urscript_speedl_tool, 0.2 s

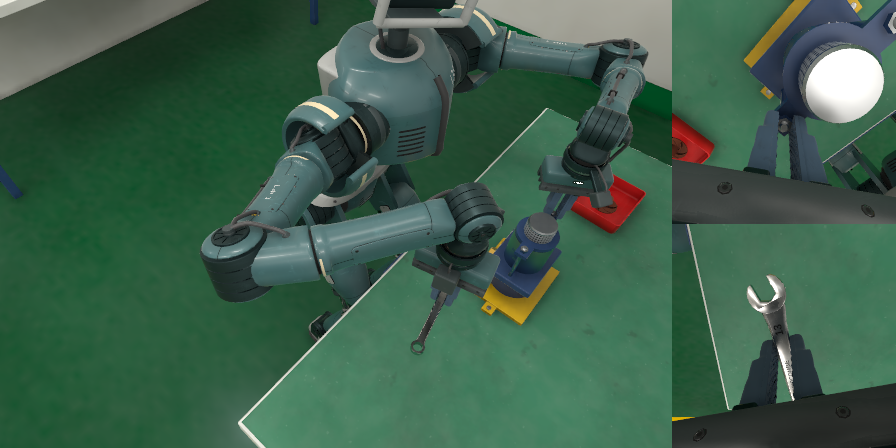R 174 679 379, 0 100 0, 87 0 -50, 13. L 424 721 586, -1 100 0, -98 -1 19, 12. Base. Camera 912, 0 79 61, 100 0 0

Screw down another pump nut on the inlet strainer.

speedl(in_tool([0.000, 0.000, 0.000, 0.00, 0.00, 0.00]), a=5) # right
rq_move(255) # right
speedl(in_tool([0.000, 0.000, 0.000, 0.00, 0.00, 0.00]), a=5) # left
rq_move(255) # left
set_base([0.000, 0.000, 0.00])
